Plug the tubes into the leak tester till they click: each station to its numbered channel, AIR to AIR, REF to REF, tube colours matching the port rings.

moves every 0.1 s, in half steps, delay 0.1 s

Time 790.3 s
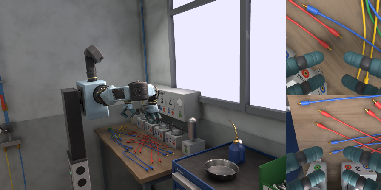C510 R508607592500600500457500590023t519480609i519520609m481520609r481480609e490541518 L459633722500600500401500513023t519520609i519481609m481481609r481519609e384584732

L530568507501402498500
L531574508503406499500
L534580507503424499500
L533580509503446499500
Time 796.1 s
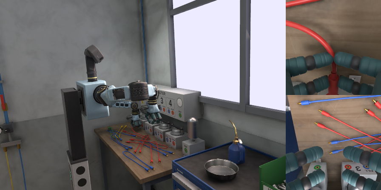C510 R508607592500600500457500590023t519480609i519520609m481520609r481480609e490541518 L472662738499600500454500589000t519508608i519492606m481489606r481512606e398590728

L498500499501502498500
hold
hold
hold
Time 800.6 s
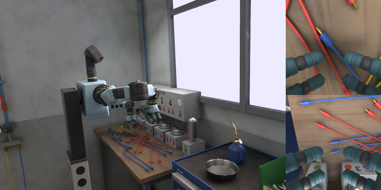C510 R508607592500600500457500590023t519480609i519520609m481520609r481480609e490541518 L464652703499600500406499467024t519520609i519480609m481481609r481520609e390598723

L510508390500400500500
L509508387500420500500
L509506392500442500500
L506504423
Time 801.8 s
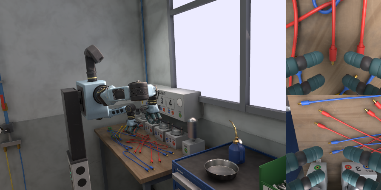C510 R508607592500600500457500590023t519480609i519520609m481520609r481480609e490541518 L467654678500600499441499419024t519520609i519480609m481481609r481520609e397611706

L509560491493502488500
L511564492491504487500
L508562493
L504556495497502492500
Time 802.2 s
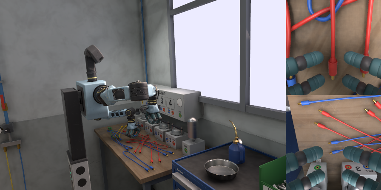C510 R508607592500600500457500590023t519480609i519520609m481520609r481480609e490541518 L469663677505600496440499420024t519520609i519480609m481481609r481520609e394612705

L502546496
L501534498499500497500
L500520500
L498512499
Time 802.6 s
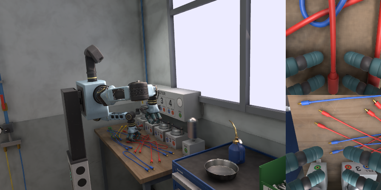C510 R508607592500600500457500590023t519480609i519520609m481520609r481480609e490541518 L470669676507600495440500420024t519520609i519480609m481481608r481520608e393612704

Lt500495500i500505500m500504501r500496501
hold
Lt500495500i500505500
Lt500495500i500505500m500503502r500497502
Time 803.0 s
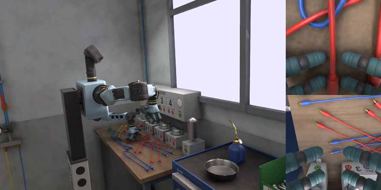C510 R508608592500600500457500590023t519480609i519520609m481520609r481480609e490541518 L470670676507600495440500420016t519516609i519484609m481484607r481517607e394612704

Lt500495500i500505500m500503502r500497502
Lt500495500i500505500
Lt500495500i500505500m500497502r500503502
Lt500495500i500505500m500497502r500503502
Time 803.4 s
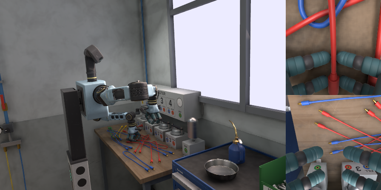C510 R508608592500600500457500590023t519480609i519520609m481520609r481480609e490541518 L470670676507600495440500420005t519510609i519489609m481487607r481514607e394613704

Lt500495500i500505500
Lt500498500i500503500
Lt500493494i500511491m500509496r500491496
Lt500486487i500521480m500519486r500481486
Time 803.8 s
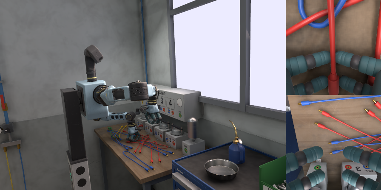C510 R508607592500600500457500590023t519480609i519520609m481520609r481480609e490541518 L470670676507600495440500420001t519508610i519490610m481486607r481515607e393613704

Lt500482480i500525469m500524476r500476476
Lt500482481i500525471m500522478r500478478
hold
Lm500521479r500479479
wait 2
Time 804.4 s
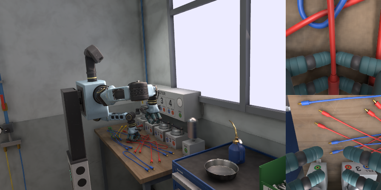C510 R508607592500600500457500590023t519480609i519520609m481520609r481480609e490541518 L470670676507600495440500420000t519508608i519491608m481489605r481512605e393613704

L496468503
L494432504500504500500
L485396513500524500500
L471382524502550501500
L456392537502574501500
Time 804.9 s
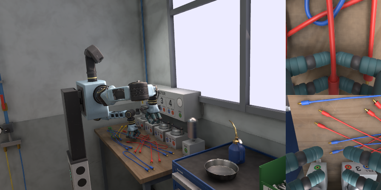C510 R509608592500600500457500590023t519480609i519520609m481520609r481480609e490541518 L469663677507600494437500422000t519508608i519491608m481489605r481512605e393612705

L445410545503586504500
L442430552503592504500
L445446556505596504500
L468464558504596502500
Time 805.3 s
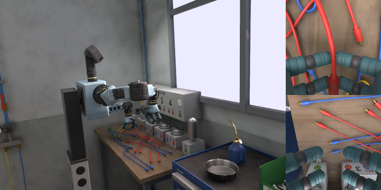C510 R508607592500600500457500590023t519480609i519520609m481520609r481480609e490541518 L462648683504600494412501453000t519508608i519491608m481489605r481512605e390605716

L498480556504596502500
L531500546504596502500
L555514533504596502500
L568524519504596500500
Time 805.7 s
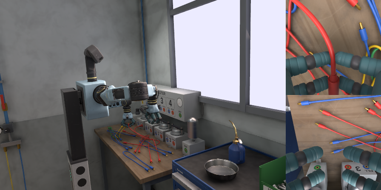C510 R508607592500600500457500590023t519480609i519520609m481520609r481480609e490541518 L460644691500600495400501503000t519508608i519491608m481489605r481512605e390597724

L575530514504596500500
L577534510504596497500
L582540510504594497500
L587550513503594495500
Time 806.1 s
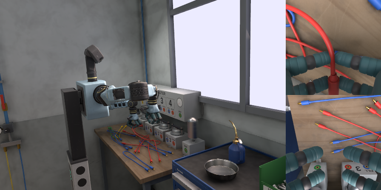C510 R508607592500600500457500590023t519480609i519520609m481520609r481480609e490541518 L472648694498600497415499552000t519508608i519491608m481489605r481512605e401597723

L590560516503588495500
L582566519503570495500
L568566521502546496500
L543550516502524496500
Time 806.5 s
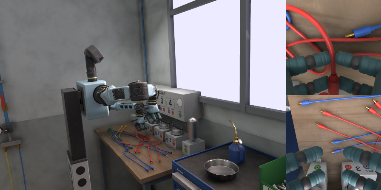C510 R508607592500600500457500590023t519480609i519520609m481520609r481480609e490541518 L485657697498600499448500585000t519508608i519491608m481489605r481512605e413596719

hold
hold
L499504502501502498500
hold
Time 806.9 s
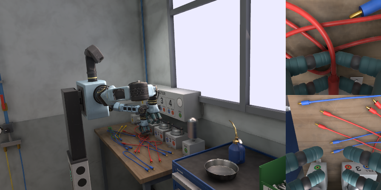C510 R508607592500600500457500590023t519480609i519520609m481520609r481480609e490541518 L491663699499600500457500590000t519508608i519491608m481489605r481512605e417597716

hold
hold
L504498502501498498500
L509496504499498497500
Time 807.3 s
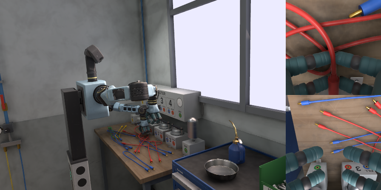C510 R508607592500600500457500590023t519480609i519520609m481520609r481480609e490541518 L491664699499600500457500591000t519508608i519491608m481489605r481512605e418597716

L514496507
L516498508
L516498508
L516498508
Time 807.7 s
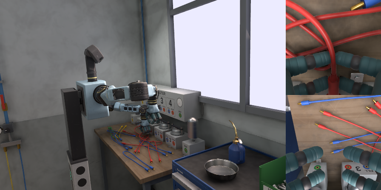C510 R508607592500600500457500590023t519480609i519520609m481520609r481480609e490541518 L493663700500600500457500590000t519508608i519491608m481489605r481512605e419596716

L516498508
L518498509
L520498509
L523498511
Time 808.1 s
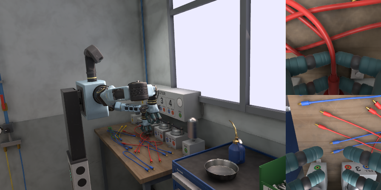C510 R508607592500600500457500590023t519480609i519520609m481520609r481480609e490541518 L496663701500600500457501590000t519508608i519491608m481489605r481512605e421596715

L523498511
L525498512
hold
hold
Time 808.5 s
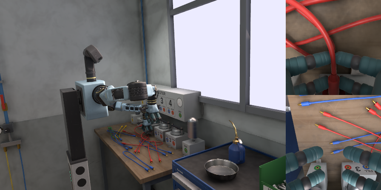C510 R508607591500600500457500590023t519480609i519520609m481520609r481480609e490541518 L497663702501600500456500590000t519508608i519491608m481489605r481512606e423595713

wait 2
L516498508
hold
L514498507t500483483i500524473
L505498503t500488488i500518481m500516486r500483486
L496498498t500501497i500504495m500503498r500495498
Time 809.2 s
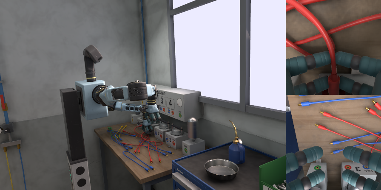C510 R507607591500600500457500590023t519480609i519520609m481520609r481480609e490541518 L498663702501600500457501590000t519508608i519491608m481489606r481512606e423595713

L495498497t500510501i500491501m500493503r500506503
L495498497t500512502i500488502m500491503r500507503
L493498497t500512502i500486502m500490503r500507503
L489494495t500505501i500493501m500495502
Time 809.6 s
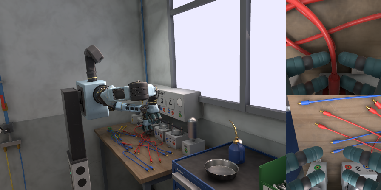C510 R509608592500600500457500590023t519480609i519520609m481520609r481480609e490541518 L498663702501600500457501590013t519516608i519486608m481485608r481517608e422596714

L485488495t500501500i500498500r500501500
L483478494t500499500
L477460492t500499500i500501500m500501500
L469440485
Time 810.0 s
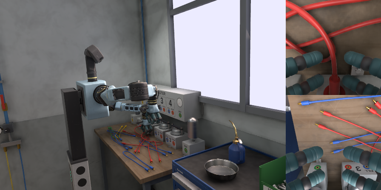C510 R508607592500600500457500590023t519480609i519520609m481520609r481480609e490541518 L496662701501600500457500590025t519520609i519479609m481480609r481520609e421596715

L452428480
L439424471
L429434468
L430448469
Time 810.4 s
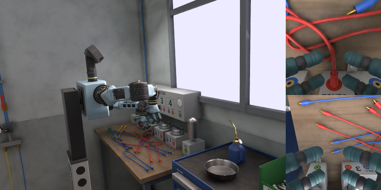C510 R508608592500600500457500590023t519480609i519520609m481520609r481480609e490541518 L490652698501600500457501590023t519520609i519480609m481480609r481520609e416595719

L450468479
L471484486
hold
L495498497
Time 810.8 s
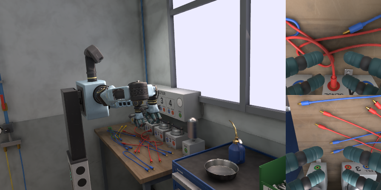C510 R508607592500600500457500590023t519480609i519520609m481520609r481480609e490541518 L482646694501600500457500590023t519520609i519480609m481480609r481520609e410594722

hold
hold
Le506490507
Le511472519
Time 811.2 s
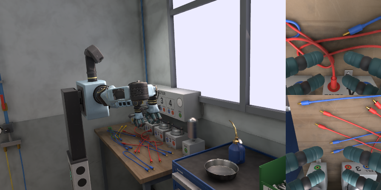C510 R508607592500600500457500590023t519480609i519520609m481520609r481480609e490541518 L481646694500600500457500590023t519520609i519480609m481480609r481520609e410594722

Le517450530
Le520434536
Le525426536
L497498501e527424533
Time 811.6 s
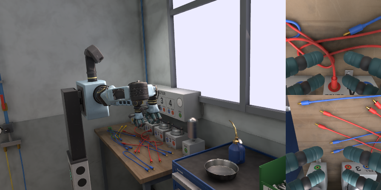C510 R508607592500600500457500590023t519480609i519520609m481520609r481480609e490541518 L482646694501600500457500590023t519520609i519480609m481480609r481520609e412588726

L497498501e527424526
Le522438519
hold
hold
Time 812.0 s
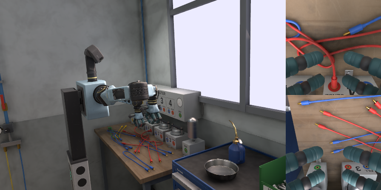C510 R508607592500600500457500590023t519480609i519520609m481520609r481480609e490541518 L482646694501600500457500590023t519520609i519480609m481480609r481520609e416577731

hold
hold
hold
B499499500
B496491500
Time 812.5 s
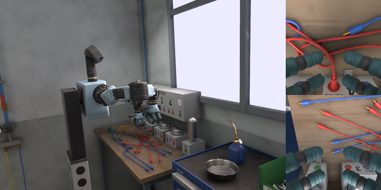C510 R508607592500600500457500590023t519480609i519520609m481520609r481480609e490541518 L481646694500600500457500590023t519520609i519480609m481480609r481520609e416574731

B491478501
B486464502
B483456502
B483456502
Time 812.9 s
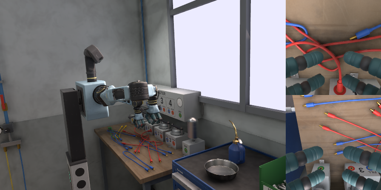C510 R509607585500600499457501590023t519480609i519520609m481520609r481480609e490541509 L481646687501600499456501590023t519520609i519480609m481480609r481520609e416574723

B486465501
B492479501
hold
hold
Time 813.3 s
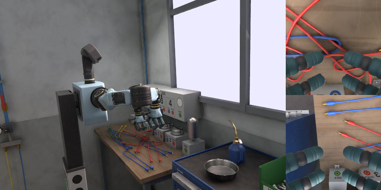C510 R510608565500600501457499590023t519480609i519520609m481520609r481480609e492541494 L483645667500600501456500590023t519520609i519480609m481480609r481520609e417574707

hold
hold
hold
hold
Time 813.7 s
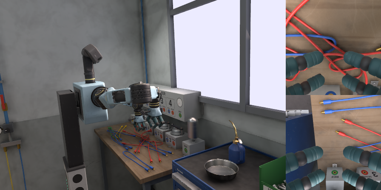C510 R510607570500600500456500590023t519480609i519520609m481520609r481480609e492541495 L483646671500600499456501590023t519520609i519480609m481480609r481520609e417574707

hold
hold
hold
hold
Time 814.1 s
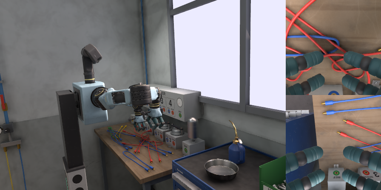C510 R510608568500600500456500590023t519480609i519520609m481520609r481480609e492541494 L483646670500600500456500590023t519520609i519480609m481480609r481520609e417574707

hold
hold
hold
L469502518500496500500
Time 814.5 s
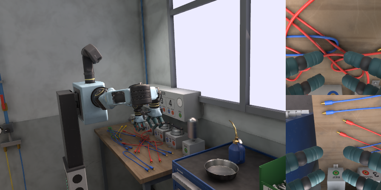C510 R510607568500600500456500590023t519480609i519520609m481520609r481480609e492541494 L483646670500600500456501590023t519520609i519480609m481480609r481520609e417574707

L441504540500492500500
L412506575500480500500
L401508603500468500500
L395510625500454500500
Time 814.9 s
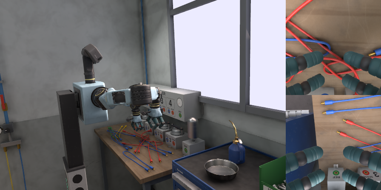C510 R510608568500600500456500590023t519480609i519520609m481520609r481480609e492541494 L476646675501600500453501588023t519520609i519480609m481480609r481520609e410573710

L397512635500444500500
L397512639499438502500
L399512640501432503500
L399512640502428501500
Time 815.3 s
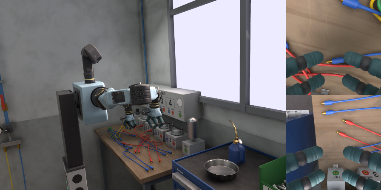C510 R510607568500600500456500590023t519480609i519520609m481520609r481480609e492541494 L461648695501600499431501572023t519520609i519480609m481480609r481520609e390568714

L397512639502426501500
L396510641502426501500
L396510641502424501500
L398510642502426501500
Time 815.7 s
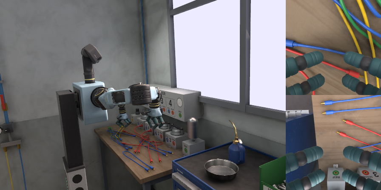C510 R510607568500600500456500590023t519480609i519520609m481520609r481480609e492541494 L445650717501600499408501540023t519520609i519480609m481480609r481520609e376561714

L399510640502428501500
L399510640500432500500
L399510640502436501500
L401510636502444501500
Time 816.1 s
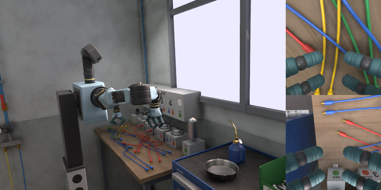C510 R510607568500600500456500590023t519480609i519520609m481520609r481480609e492541494 L429652739500600499400500502023t519520609i519480609m481480609r481520609e370557712

L404510629502454501500
L416508615502466501500
L430506595
L453504561503490499500
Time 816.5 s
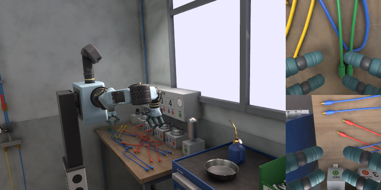C510 R510607568500600500456500590023t519480609i519520609m481520609r481480609e492541494 L414654760500600499403500475023t519520609i519480609m481480609r481520609e370558712

L474502532
hold
L497498501502500501500
hold
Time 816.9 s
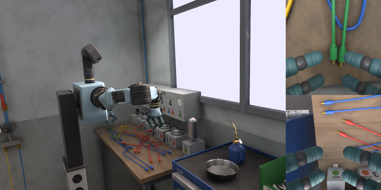C510 R510607568500600500456500590023t519480609i519520609m481520609r481480609e492541494 L409655768501600500405500470023t519520609i519480609m481480609r481520609e372560713

hold
L506520492500500500500
L514540485498498499500
L519558480496498500500
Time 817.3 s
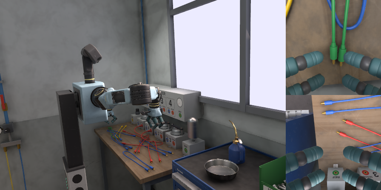C510 R510607568500600500456500590023t519480609i519520609m481520609r481480609e492541494 L409655768500600500405500470023t519520609i519480609m481480609r481520609e372560713

L519562478
L515558483
L510550489
L513534495
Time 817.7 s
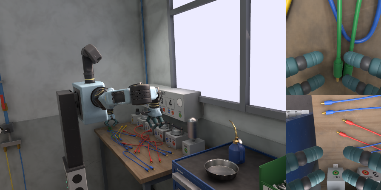C510 R510607568500600500456500590023t519480609i519520609m481520609r481480609e492541494 L412664765500600498405499469023t519520609i519480609m481480609r481520609e377566713

L521520502
L530512506
L533510509r500502502
L522514506r500501503
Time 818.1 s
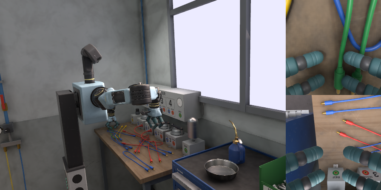C510 R510607568500600500456500590023t519480609i519520609m481520609r481480609e492541494 L414668765500600498405499469023t519520609i519480609m481480609r481519607e381570713

L506518501
L496512498r500500501
Lt500495500i500505500m500504500r500495500
hold
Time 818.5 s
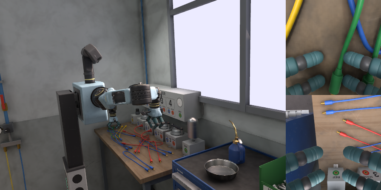C510 R510608568500600500456500590023t519480609i519520609m481520609r481480609e492541494 L417670766500600498405499469023t519519609i519480609m481481609r481520609e384572713

L496510498498500499500t500496501m500504501
Lt500496501i500504501m500504501r500496501
Lt500496501i500504501m500504501r500496501
Lt500496500i500504500m500499501r500501501
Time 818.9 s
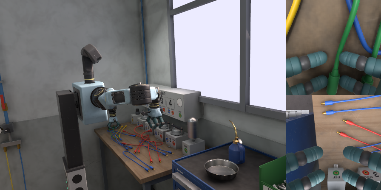C510 R510607568500600500456500590023t519480609i519520609m481520609r481480609e492541494 L417670766500600498405500469012t519514608i519485608m481485608r481515608e384572713

Lt500495500i500504500
Lt500495500i500505500
Lt500496501i500504501
Lt500496501i500504501
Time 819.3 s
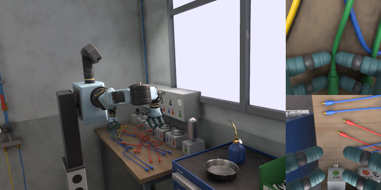C510 R510608568500600500456500590023t519480609i519520609m481520609r481480609e492541495 L417670766500600498405500469002t519508608i519490608m481486607r481514607e384572713

Lt500501501i500504501
Lt500497498i500505497m500505498r500495498
Lt500490491i500516486m500516488r500484488
Lt500484484i500522475m500523478r500477478
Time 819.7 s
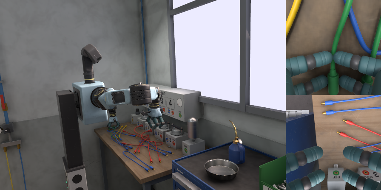C510 R510608568500600500456500590023t519480609i519520609m481520609r481480609e492541494 L417670766501600498405500469000t519508609i519491609m481486608r481515608e384573713

Lt500483483i500523473m500523476r500477476
Lr500478477
Li500522475
hold
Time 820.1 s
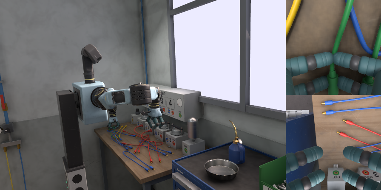C510 R510607568500600500456500590023t519480609i519520609m481520609r481480609e492541494 L417670766501600498405500469000t519506607i519493607m481488606r481511606e384573712

hold
L497466496
L497428496
L502384492500508500500
L506358483500518500500
